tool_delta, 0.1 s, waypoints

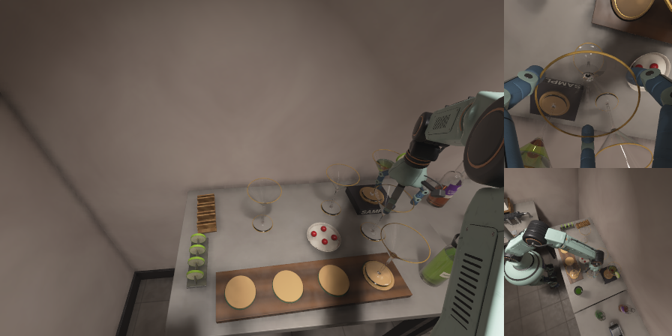R 441 547 475, 0 100 0, -98 0 18, 102, tips 0 -63 147, 50 28 147, -50 28 147. Base. Camera 751, 0 66 75, 100 0 0

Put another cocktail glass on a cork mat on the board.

R508512475500500500485t500506501i490495500m509495500 B500500500
